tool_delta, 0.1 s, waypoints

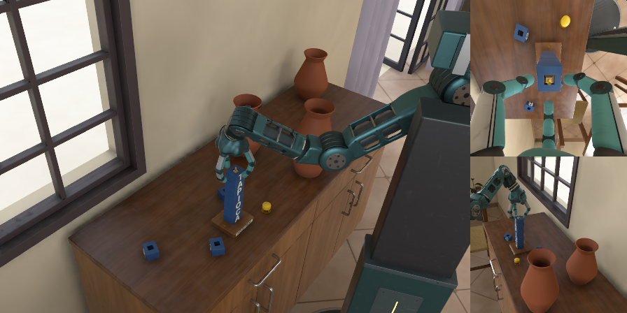R 30 861 1028, 2 100 2, 37 1 -93, 57, tips 0 -37 153, 32 19 153, -32 18 153. Base. Camera 1094, 3 61 79, 100 -5 0

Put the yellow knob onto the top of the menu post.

R507500469500500500500t500500500i501500500m500500500 B501500500
